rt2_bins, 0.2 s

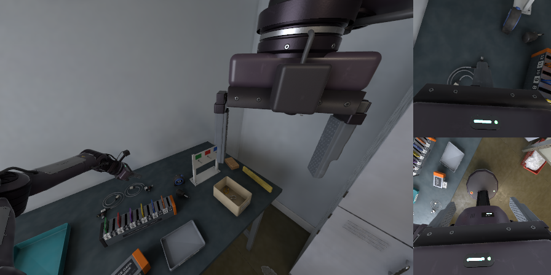R 307 -16 586, -1 -1 -100, 0 -100 1, 110. L 614 541 129, 51 -33 -79, -53 -85 1, 0. Base. Camera 144 26 700, 85 21 -48, 25 -97 0

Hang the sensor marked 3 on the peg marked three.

0 128 128 128 128 128 128 0 123 132 105 129 130 125 162 128 128 128
